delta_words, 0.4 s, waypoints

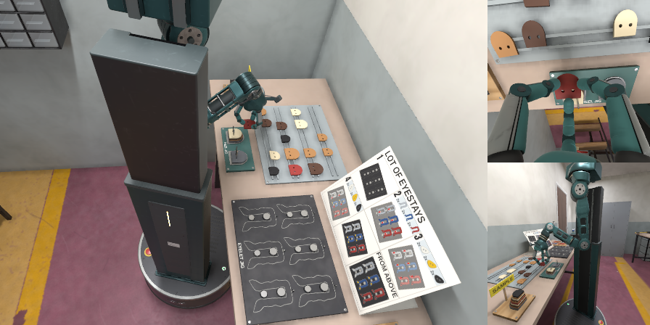R 110 892 874, 1 100 1, -45 1 -89, 34, tips 0 -25 152, 21 12 152, -23 13 152. Base. Camera 979, 8 80 60, 100 -10 0

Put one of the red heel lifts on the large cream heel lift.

R left 52 near 14 tipaway 0 close 14t500508497i489494495m511494496 B500500501
